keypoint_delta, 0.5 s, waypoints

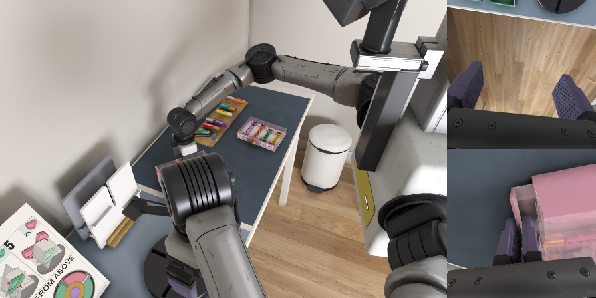R -140 803 796, 1 100 -1, 44 -1 -90, 7. L -40 469 248, -2 100 0, 47 0 88, 94. Base. Camera 834, -1 68 73, 100 1 0

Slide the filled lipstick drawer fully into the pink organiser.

R497485505501502499505500491 L500500500
